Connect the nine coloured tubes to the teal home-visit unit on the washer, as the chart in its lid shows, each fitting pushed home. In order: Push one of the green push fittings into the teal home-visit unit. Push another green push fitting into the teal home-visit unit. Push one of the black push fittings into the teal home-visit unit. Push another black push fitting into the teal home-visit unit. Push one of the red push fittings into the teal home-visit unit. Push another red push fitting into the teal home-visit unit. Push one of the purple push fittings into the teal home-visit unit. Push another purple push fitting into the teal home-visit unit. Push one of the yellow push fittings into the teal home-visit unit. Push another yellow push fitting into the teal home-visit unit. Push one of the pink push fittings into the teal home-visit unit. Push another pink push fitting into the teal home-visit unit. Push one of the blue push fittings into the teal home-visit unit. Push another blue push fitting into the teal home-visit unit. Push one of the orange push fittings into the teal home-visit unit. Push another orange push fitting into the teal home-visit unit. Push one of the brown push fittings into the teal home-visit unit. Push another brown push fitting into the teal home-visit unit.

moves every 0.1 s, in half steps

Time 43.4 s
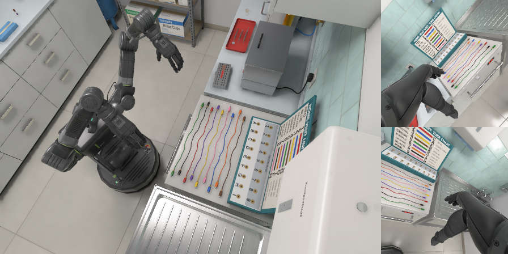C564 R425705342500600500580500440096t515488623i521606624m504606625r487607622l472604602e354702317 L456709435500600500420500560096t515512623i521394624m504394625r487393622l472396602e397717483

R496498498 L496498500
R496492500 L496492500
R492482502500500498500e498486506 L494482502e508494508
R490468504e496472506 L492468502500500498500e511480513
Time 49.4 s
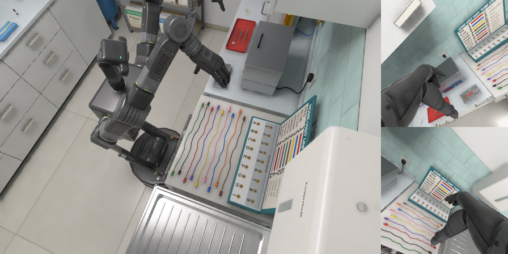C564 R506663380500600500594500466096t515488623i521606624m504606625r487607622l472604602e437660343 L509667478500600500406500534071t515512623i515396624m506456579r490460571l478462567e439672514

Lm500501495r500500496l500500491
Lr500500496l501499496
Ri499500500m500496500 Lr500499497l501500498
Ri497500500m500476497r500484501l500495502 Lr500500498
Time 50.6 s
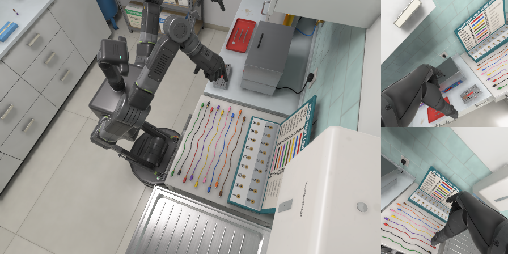C564 R506663380500600500594500466071t515488623i515604624m506543575r490540568l479539561e437660343 L509667478500600500406500535071t515512623i515396624m506457575r490460566l479461559e439672514

Rr500500498l501500498 L498502502
Rr500500499l500500499 L496506508498502500500
L493510516498504500500
L491514522498506500500
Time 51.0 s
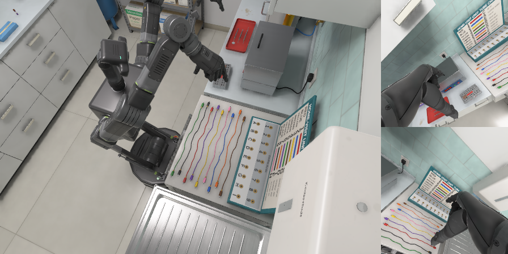C564 R506663380500600500594500466071t515488623i515604624m506543574r490540566l479539559e437660343 L508668480500600499407501536071t515512623i515396624m506457575r490460566l479461559e438675516

L489520529498508500500e493530524
L488528531496510500500e491536526
L488534533496512500500e494546530
L488540531496514500500e500554532
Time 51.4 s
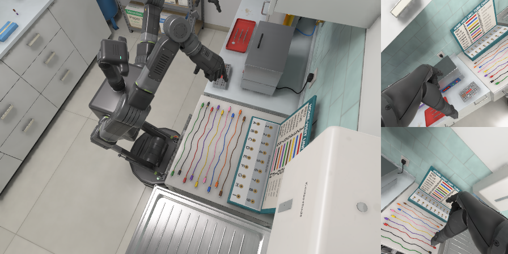C564 R506663380500600500594500466071t515488623i515604624m506543574r490540566l479539559e437660343 L505675487500600496410502543071t515512623i515396624m506457575r490460566l479461559e437682521

L489544529496518500500e504560532
L491552524494522500500e510568532
L495556516494526498500e515576529
L496558506496530498500e523576523
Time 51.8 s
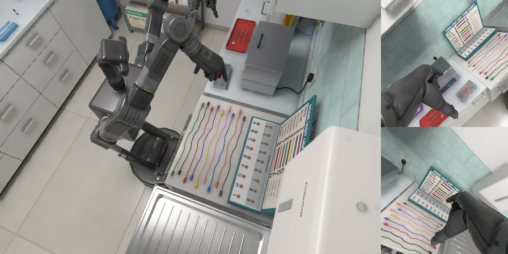C564 R506663380500600500594500466071t515488623i515604624m506543574r490540566l479539559e437660343 L504686492500600491418505557071t515512623i515396624m506457575r490460566l479461559e439696528

L500560494498536496500e535576516
L503560482498540494500e543578510
L506556468499544490500e550578503
L510552451501548488500e558576495
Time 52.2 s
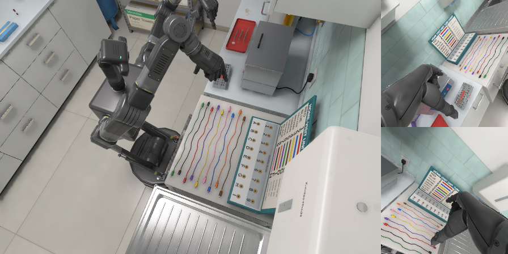C564 R506663380500600500594500466071t515488623i515604624m506543574r490540566l479539559e437660343 L504698488503599490438510578071t515512623i515396624m506457575r490460566l479461559e446712530

L513546439501546488500e571566484
Re502500508 L520542429502536494500e573556476
L530538422500518504500e573540472
L538534418501502512500e565524471
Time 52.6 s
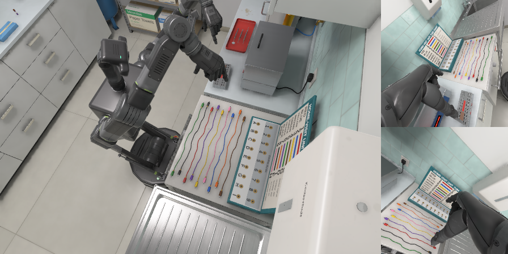C564 R506663380500600500594500466071t515488623i515604624m506543574r490540566l479539559e437660342 L509707474503599490456510589071t515512623i515396624m506457575r490460566l479461559e461723526

R500500496 L538534420501492518500e555508471
L536528416503488518500e549500472
L532524412505486516500e552492465
L526522411509486512500e544486468
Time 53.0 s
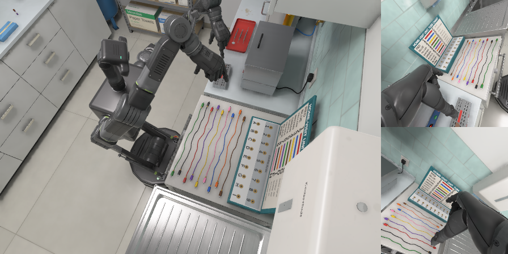C564 R506663380500600500594500466071t515488623i515604624m506543574r490540566l479539559e437660343 L516713457491599493448502585071t515512623i515396624m506457575r490460566l479461559e473724519

L520520411512486509500e546480464
L516516411514484507500e540470466
L512514413514484503500e538464464
Re502498504 L510510417516484499500e532456462
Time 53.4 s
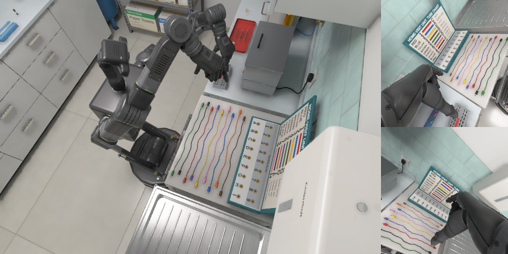C564 R506663380500600500594500466071t515488623i515604624m506543574r490540566l479539559e437660343 L520717440487599502439491579071t515512623i515396624m506457575r490460566l479461559e482718510

L506510424518484495500e528452461
L505508432520482493500e522452465
L503508440520480491500e516446465
L503506448517480487500e508440468
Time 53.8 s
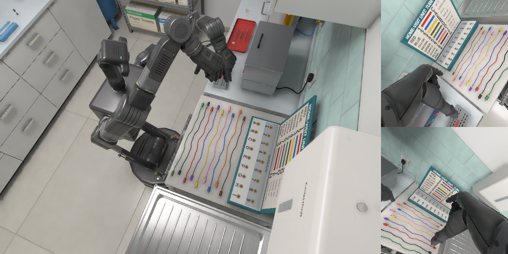C564 R506663380500600500594500466071t515488623i515604624m506543574r490540566l479539559e437661343 L521719427490599514429483568071t515512623i515396624m506457575r490460566l479461559e487707502

L504504456517480485500e506444468
L504502464517480483500e501444472
L505502472515480483500e497444472
L507500480513482483500e491446476
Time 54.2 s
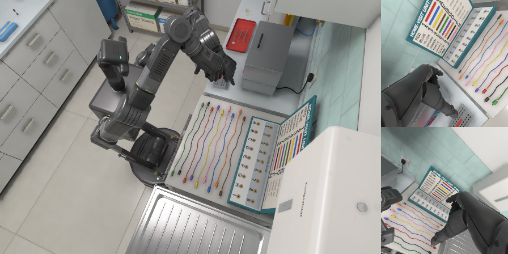C564 R506663380500600500594500466071t515488623i515604624m506543574r490540566l479539559e437660343 L523720421499597525418485556071t515512623i515396624m506457575r490460566l479461559e488696496

L507498486513482481500e489450479
L508496492513482481500e487452479
L508494498511484483500e483454483
L510492499509486484500e483460485
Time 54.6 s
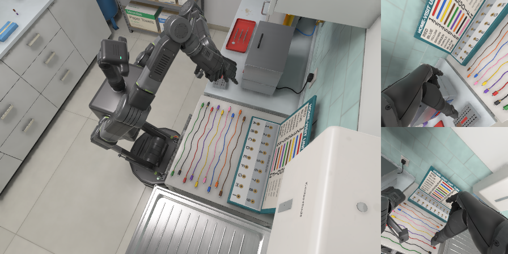C564 R506663380500600500594500466071t515488623i515604624m506543574r490540566l479539559e437660343 L526720420506594533411491544071t515512623i515396624m506457575r490460566l479461559e485685491

L508492502507486486500e483464487
L506492504507488486500e485470489
L506492506505490488500e486474491
L504492504505492490500e488478493
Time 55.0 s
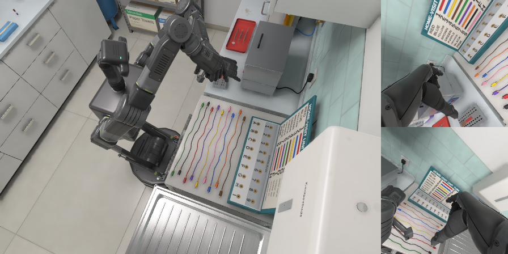C564 R506663380500600500594500466071t515488623i515604624m506543574r490540566l479539559e437660343 L528719421512592538407497536071t515512623i515396624m506457575r490460566l479461559e482679489

L504492504504494492500e490484495
L502494502502496494500e494490496
hold
hold
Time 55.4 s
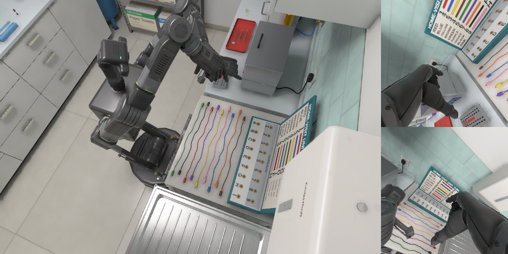C564 R506663380500600500594500466071t515488623i515604624m506543574r490540566l479539559e437660343 L529718422514591539406500534071t515512623i515396624m506457575r490460566l479461559e481676488

L496498498502500500500
hold
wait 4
L496496498
hold
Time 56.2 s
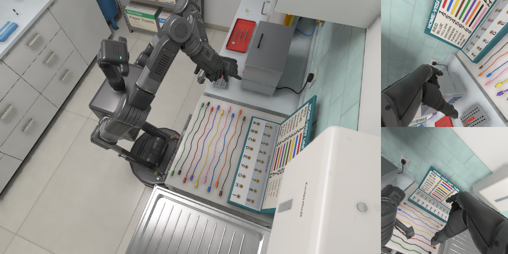C564 R506663380500600500594500466071t515488623i515604624m506543574r490540566l479539559e437660343 L529718422514591540406500534071t515512623i515396624m506457575r490460566l479461559e481676488

hold
hold
R490510493498500500500t500503501i500497501e493496484 L492502498t500497501i500503501
R483524487496500500500t500509501i500491501e486492467 L488510499t500491501i500509501
R475540479494500502500t500511501i500488501e485496449 L484518501502500498500t500489501i500512501
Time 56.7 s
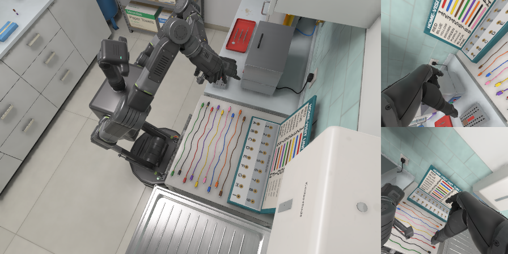C564 R505665379500600498594500466065t515492624i515599626m506543574r490540566l479539559e436660340 L528719422514591540406500534065t515508624i515401626m506457575r490460566l479461559e481676488

R469552474492500504500t500511500i500491499e487500441 L480524501504500498500t500489500
R462566468490500504500t500505500e479498435 L476530501506500498500t500495500i500504498
R458578464488498507500t500504500i500500499e475500435 L472536503508500500500t500496500i500500499
R454588462484498507500 L468542504508500500500t500495500i500501500m500500499
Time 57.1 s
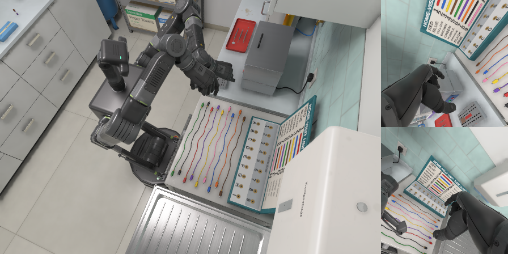C564 R498679373497600492594500466050t515502624i515590625m506543574r490540566l479539559e432660326 L523725423515589543406500534050t515498624i515410625m506457575r490460566l479461559e481677488

R450594460482500509500 L466546504510500497500t500498500i500500499
R450596458480500509500 L462552504512500497500
R450596458478500509500 L460556504512500497500i500499500
R450596458479498511500 L458560504514500497500e513496473
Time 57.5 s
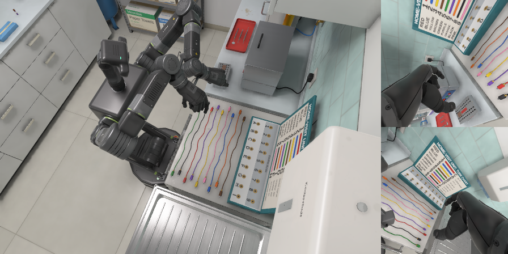C564 R488698364491597478594501466049t515503624i515590625m506543574r490540566l479539559e429663315 L516736424517585550406499534048t515496624i515410625m506457574r490460566l479461559e483678486

R452596458479498511500e483502477 L458562504514500495500m500500501e514494463
R452596458477500511500e479492489 L458562504516500495500
R450596458476500509500e488494495 L458564504516500497500
R452596462477500511500e506506494 L466564502516500497500
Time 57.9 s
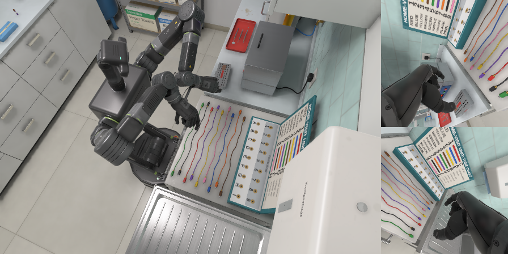C564 R478718355485592463594502466049t515503624i515590625m506543574r490540566l479539559e426663312 L508748426519579558406498534048t515496624i515410625m506457575r490460566l479461559e487677478

R452598460477500511500e516514497 L470568502518500495500
R454602460475498511500e524516505 L472570499518500495500
R454598460476498509500 L472568499516500497500
R454600462477500511500 L470568502516500497500
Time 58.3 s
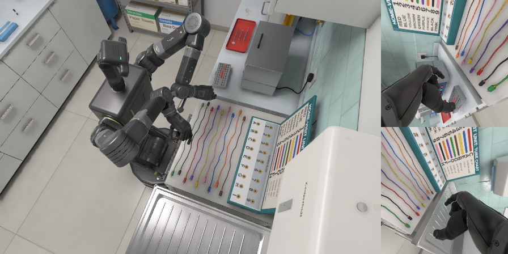C564 R469738347479583448594503467049t515503624i515590625m506543574r490540566l479539559e431666312 L503762426522571567406497534048t515496624i515410625m506457575r490460566l479461559e493681462

R452600462477500511500 L466568504516502495500
R454600464478500509500 L466566506514502495500
R454600464478498509500e562540537 L468564504512500497500
R456604464480498509500e570556541 L470562506510500497500
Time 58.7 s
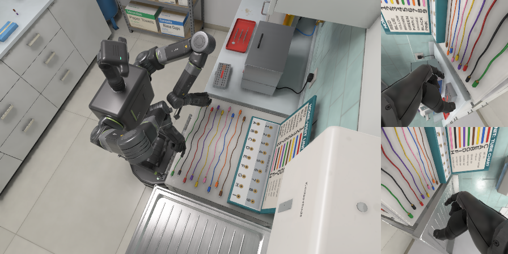C564 R459759339474572435594504466049t515503624i515590625m506543574r490540566l479539559e442673317 L497776427524563574406496534048t515496624i515410625m506457575r490460566l479461559e499692446

R458602466480500507500e576578534 L472556505510500497500
R460602470482500507500 L472548505508500498500
R465594474484500507500 L474540505506500500500
R471584477488500505500e551590523 L476534505504500500500
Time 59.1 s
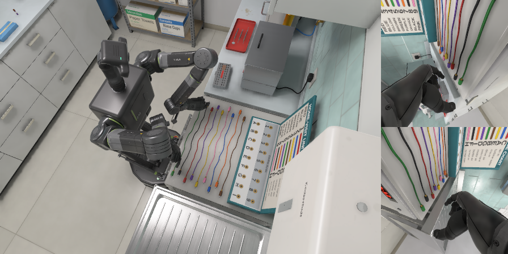C564 R452779332470561427594505466049t515503624i515590625m506543574r490540566l479539559e457690325 L491786429525559577406495534048t515496624i515410625m506457575r490460566l479461559e502703435

R477570483492500502500e536594502 L482530505
R486554491494498502500e526578495 L488524503502500500500e501524478
R492540494 L494518500
R496520498 L496508500
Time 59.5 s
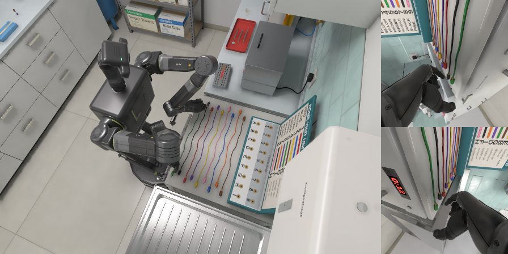C564 R449791329470557424594505466049t515503624i515590625m506543574r490540566l479539559e462705325 L489792429525557578406495534048t515496624i515410625m506457575r490460566l479461559e502709430

hold
hold
R498498500
hold
hold
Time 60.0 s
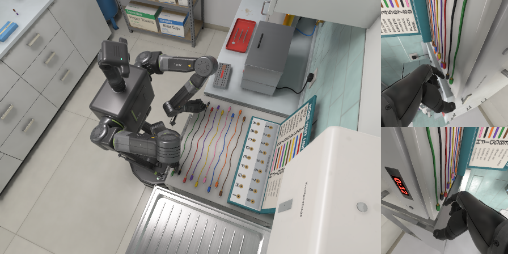C564 R449792329470557424594505467049t515503624i515590625m506543574r490540566l479539559e463706326 L489792429525557578406495534048t515496624i515410625m506457575r490460566l479461559e502709430

hold
R498496500 L500498502
hold
hold
hold
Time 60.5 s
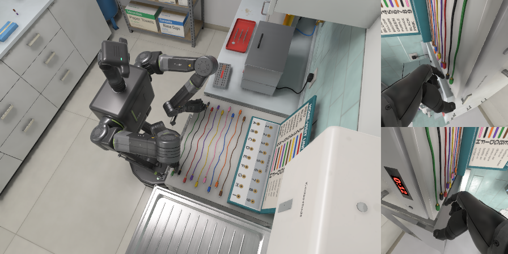C564 R448792329470557424594505467049t515503624i515590625m506543574r490540566l479539559e463706325 L489792430525557578406495534048t515496624i515410625m506457575r490460566l479461559e502709430

R498510502e502524492 L498512502500502498500
R498522504e506534496 L498524504500506498500
R498526504e506540492 L498526502
R500522502e504532492 L498520500
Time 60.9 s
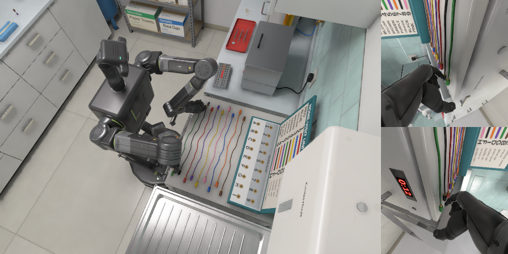C564 R448796330470557424594505467049t515503624i515590625m506543574r490540566l479539559e463711324 L489796430527557577407495536048t515496624i515410625m506457575r490460566l479461559e502712428

R506510498e499514486 L502508498
R512502495 L506502498
R514498495 L510498496
R514498495 L508498498
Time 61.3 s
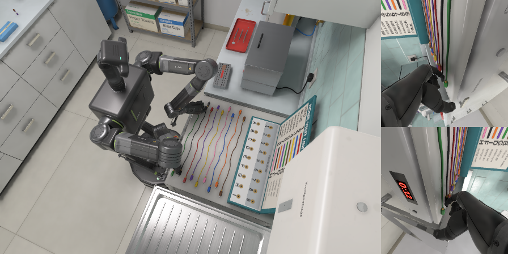C564 R451797329470557424594505467049t515503624i515590625m506543574r490540566l479539559e463713323 L491798429527557577407495536048t515496624i515410625m506457575r490460566l479461559e502713429

R514498495 L496498500
R516498493 L484498507
R516498493 L476498507
L476498507
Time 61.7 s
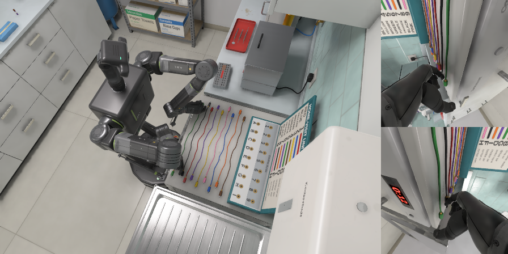C564 R454797328470557424594505467049t515503624i515590625m506543574r490540566l479539559e462711321 L489797430527557577407495536048t515496624i515410625m506457575r490460566l479461559e502714428

R480498507 L478498507
R455498516 L480498509
R453498516 L480498509
R471498512 L480498507
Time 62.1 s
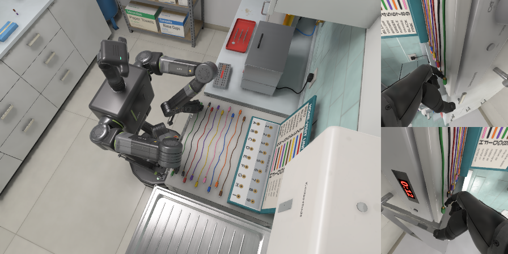C564 R448797330470557424594505467049t515503624i515590625m506543574r490540566l479539559e463714324 L485797432527557577407495536048t515496624i515410625m506457575r490460566l479461559e502716427

R488494505 L488494503
R498492500t500501499i500497496 L500492500t500500499i500503496
R504494494500502502500t500504495i500496496 L508494500500494502500t500497495i500504495
R505498490502502504500t500509500i500492501m500500499r500500499l500500499 L508498500500490506500t500491500i500508501m500500498r500500499l500500499
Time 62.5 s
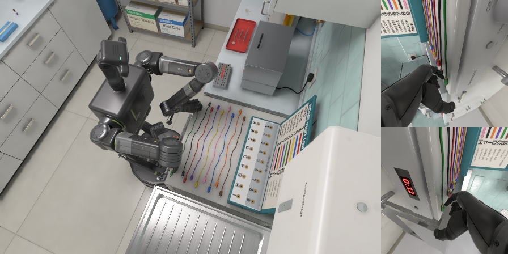C564 R447796330469557424594506466045t516506623i516587622m506543574r490540566l479539559e463713324 L484797432526557578407495535045t516495623i515413622m506457575r490460566l479461559e502716427

R505500488502504506500t500499500i500500498m500500499r499500500l500500501 L510500503502490506500t500500499i500500498m500500499r500499500l501500500
R503502486t500501495i500498492m501500500r499500500l500500501 L510502505502490504500t500499495i500502492r500499500
R503504486500502504500t500504487i500500492m500500501r500500501 L510502507502492504500t500498490i500500492m500500501r500500501l500500501
R503504488502502504500t500509485i500496490 L510502505500492504500t499496490i500504490
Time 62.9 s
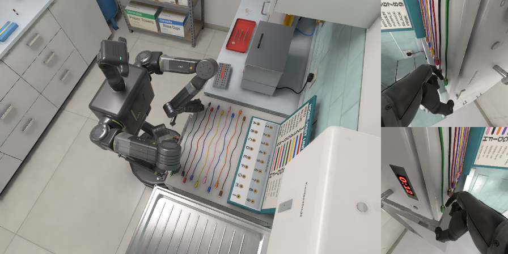C564 R448797327466557425593509465038t516511617i516583616m507543574r490540566l478539560e462712320 L486797433518557580405491528039t516490617i515417616m506457574r490460566l479461560e503714431

R503500490t500503492i500496493 L510502503500492504500t499496492i500504493
R504500492502502502500t500503495i500494494 L508500502500492504500t501494493i501506494r500500499
R506498494500502504500t501504498i501496497r500500499 L508498500502492504500i501504497
R508498496500502504500t501507499i501494499 L508498500502492502500t501494497i501506499
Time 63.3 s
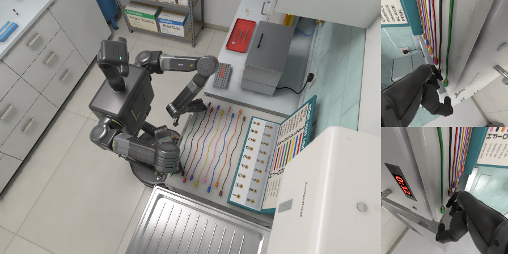C564 R449797325463557426592512463028t516517607i516577608m506543575r490540567l478539560e461711318 L488798433512557581403488523028t516483607i516424608m506457574r490460566l478461560e504713435

R506498498502502504500i501495500 L508498500500492502500t500495499i500505500
R506498498t500506500i500495500 L508498500500494502500t501493499i501507500
R506496498t501508499i501495500 L506496498t501491500
R506496496i501495500 L506496498i501505500
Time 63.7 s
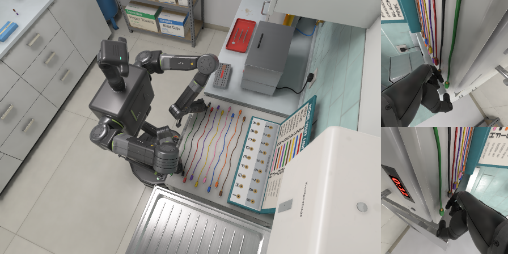C564 R451797325462557427592514463017t517525607i517570608m506543575r490540566l478539560e460709316 L490798433508557582403486519017t517475606i517431607m506457574r490460566l478461560e504712436

Rt500503500 Lt500501500i500502499l500500499
Rt500501498i501492497m500500498r500500499l501500498 Lt500496497i501510496m500500497r500500498l501499498
Rt500496500i500498500m500500499r500500501l501500500 Lt500501500i500502500m500499500r500500501l501500500
Rt500499500i500499500r500500501 Lt500499500m500500501r500500501
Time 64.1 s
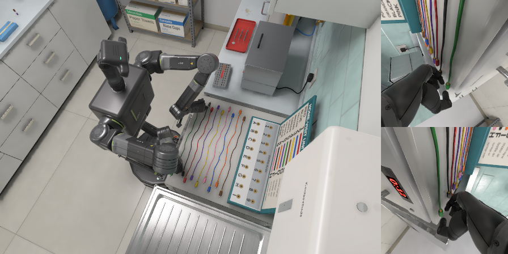C564 R452797324462557427592514463010t517528605i518563606m506543573r490540566l479539559e460709316 L491797433508557582403486519009t517471605i518438605m506456573r490460565l479461559e504712437

Rt501508498i501493498m500500499r500500498l500500499 Lt501493498i501506498m500500499r500500499l500500499
R500502500500498500500t500501500i499500500m500500501r500500499l499500500 L500502500500504500500t501499501i500499501m500500501r500499500l500500501
R502508500500496500500t500499501i499503501r500500501l500500501 L504506502500512500500t500501501m500500501r500500501l500500501
R504512500500494500500r500500501l500500501 L504510502500514500500r500500501l500500501
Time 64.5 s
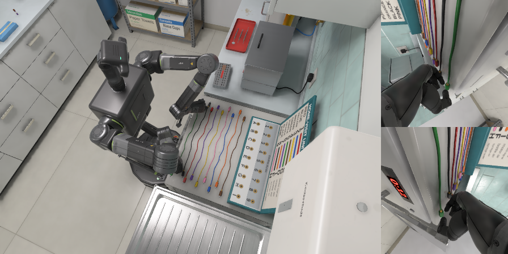C564 R452798324463557427592514464009t517529606i518563607m506543574r490540566l478539560e460709316 L491798433511557582403486522008t518470606i518437607m506457574r490460566l479461560e504712437

R502512500t500499501 L500512500
R500510500 L498510500
R498504500
hold
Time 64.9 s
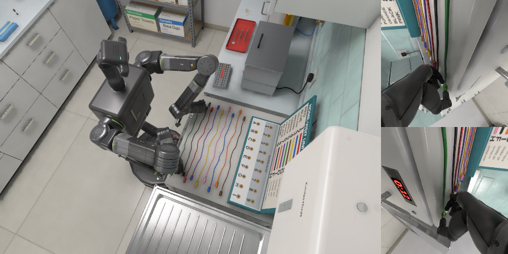C564 R453800324464557426593514465011t517528607i518565607m506543574r490540566l478539560e461711317 L492800433514557581404487526010t517471606i518435607m506457574r490460566l479461560e504714436

hold
Rt500505500i500496501 Lt500495500i500505500
hold
Ri501495500
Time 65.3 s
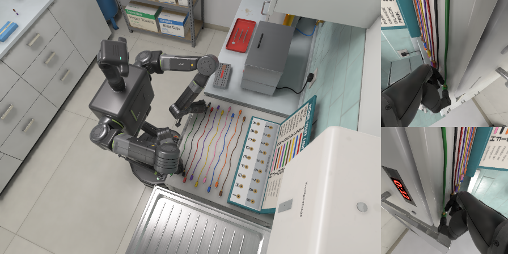C564 R453800324464557426593514465005t517533607i518562608m506543574r490540566l478539560e461711317 L492800433514557581404487526004t517467606i518439608m506457574r490460566l479461560e504714436

Rt500502500i501494500 Lt500498500i500505500
Ri501494500
Rt500502500i501494500 Lt500502500i500501500
Rt501502498i501496497l501500499 Lt501494496i501508495m500500499r500500498l500500499
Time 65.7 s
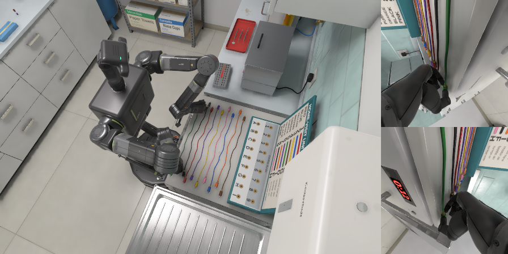C564 R453800324464557426593514465002t517533607i518558609m506543574r490540566l478539560e461711317 L492800433514557581404487526003t517467606i518441608m506457574r490460566l479461560e504713436

Rt502512492i503488491m500500497r500500498l501500497 Lt502484491i503515490m500500497r500500497l501500497
Rt503520486i504481485r500500497 Lt503478486i504520486m500500497r500500497
Rt502522486i502480485m500500497r500500497l501500497 Li504520486m500500497r500500497l501500497
R496508506t502524485i500479485m500500497r500500497 L498500500t503477485i504522485m500500497r500500497
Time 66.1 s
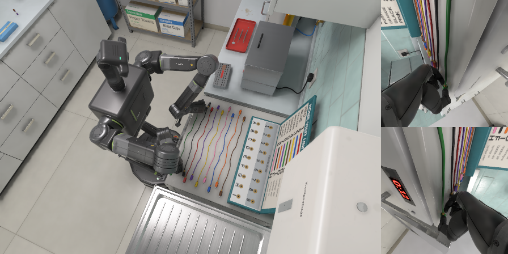C564 R453800324464557426593513465001t518534606i519557607m506543571r490540563l479539556e461711317 L492800433514557581404487526002t518465606i519441607m506457570r490460562l479461556e504713436

R498498500i504478485m500500497r500500497l500500498 L498496500m500500497r500500497l500500498
R498496500498500496500m500500497r500500497l500500498 L498494500498500496500m500500497r500500497l500500498
R498494500493500486500t503524484i505478484m500500497r500500497l500500498 L498494500495500486500t502477484m500500497l500499498
R498496500493500482500t502520486i504481486m500500497r500501497l500501498 L498496500495500480500t501478485i505519487m500500497r500499497l500499498
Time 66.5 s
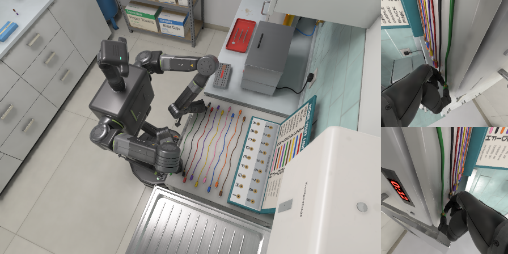C564 R453799324467557425593507465001t518534607i518556608m506543567r490540559l479539554e461711318 L492799433517558580404493526001t520465607i518442608m506456566r490460559l479460554e504714435

R498496500493500482500t501516490i503485490m500500497r500501497l500501498 L498498500495500482500t500482488i504516490m500500497l500499498e495514476
R498498500495500488500t500512493i502489493m500500497l500501498 L498498502497500486500t499487492i503512493m500500497r500499497l500499498
R498498502t500511493r500501498l500501498 Lt499489493i502510494l500499498
Rm500501498 L498498500m500499498r499499499
